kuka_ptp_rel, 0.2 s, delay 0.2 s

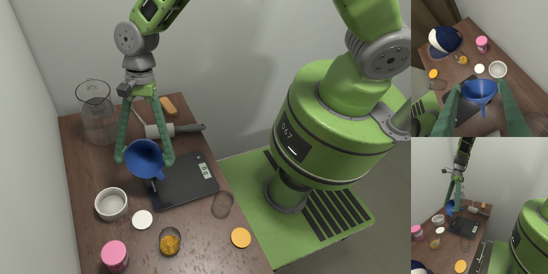R joints 21 45 102 37 43 68, 635 -76 161, 11 40 -91, 88 -46 -9, 114. Torso joints 115. Camera 721 376 836, -32 -54 -78, -92 39 11

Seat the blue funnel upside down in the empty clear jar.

PTP_REL {A1 4.12, A2 -0.61, A3 7.58, A4 9.54, A5 6.70, A6 -17.48}
GRIP(110.0)
